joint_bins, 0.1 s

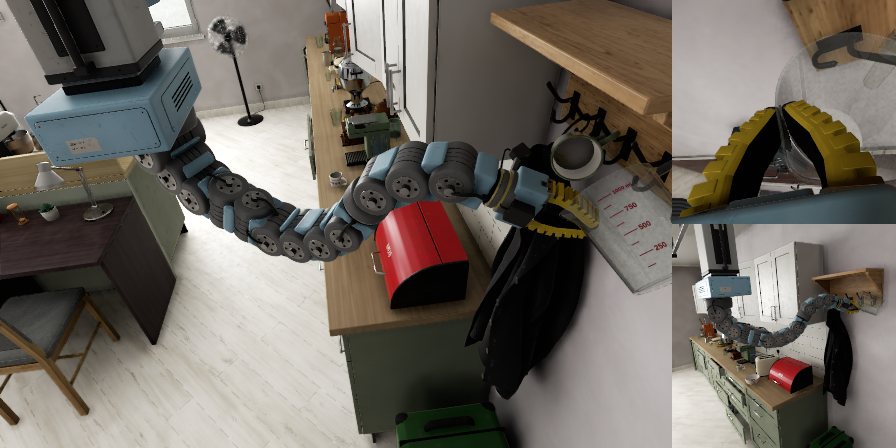R joints 125 23 -3 20 6 -26 92, -305 -747 1602, -37 -86 -34, -26 -26 93, 1. Torso joints 573. Base. Camera -778 -365 2041, 79 1 -62, -7 -99 -11

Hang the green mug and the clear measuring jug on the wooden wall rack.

126 128 128 128 125 128 137 0 128 128 128 128
